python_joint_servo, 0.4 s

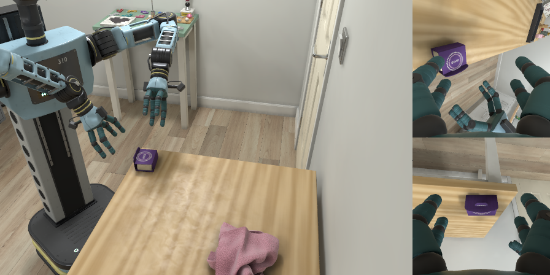R joints 138 14 -126 132 76 -38 -3, 373 25 90, 41 30 -86, -60 80 0, 104, tips 18 -60 131, 19 60 132, -19 58 132, -19 -59 132. L joints 121 82 -119 134 -82 36 -4, 450 147 160, 47 -64 -61, 38 -48 79, 92, tips 19 53 131, 19 -56 131, -19 -53 131, -19 52 132. Torso joints 593. Base. Camera 1266 -488 815, -55 60 -59, 74 68 0
right.servo_j([2.406, 0.246, -2.193, 2.311, 1.333, -0.658, -0.055])
right.gripper.move(0.104)
right.move_thumb(0.018, -0.060, 0.131)
right.move_index(0.019, 0.060, 0.132)
right.move_middle(-0.019, 0.058, 0.132)
right.move_ring(-0.019, -0.059, 0.132)
left.servo_j([2.113, 1.424, -2.078, 2.333, -1.433, 0.631, -0.066])
left.gripper.move(0.092)
left.move_thumb(0.019, 0.053, 0.131)
left.move_index(0.019, -0.056, 0.131)
left.move_middle(-0.019, -0.053, 0.131)
left.move_ring(-0.019, 0.052, 0.132)
torso.move(0.593)
base.move(0.000, 0.000, 0.000)

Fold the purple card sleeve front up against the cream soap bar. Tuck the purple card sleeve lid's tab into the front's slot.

right.servo_j([2.411, 0.248, -2.190, 2.311, 1.350, -0.659, -0.067])
right.gripper.move(0.102)
right.move_thumb(0.018, -0.059, 0.131)
right.move_index(0.019, 0.059, 0.131)
right.move_middle(-0.019, 0.059, 0.131)
right.move_ring(-0.019, -0.060, 0.132)
left.servo_j([2.117, 1.430, -2.074, 2.331, -1.421, 0.643, -0.082])
left.gripper.move(0.090)
left.move_thumb(0.019, 0.054, 0.131)
left.move_index(0.019, -0.054, 0.131)
left.move_middle(-0.019, -0.053, 0.132)
left.move_ring(-0.019, 0.053, 0.132)
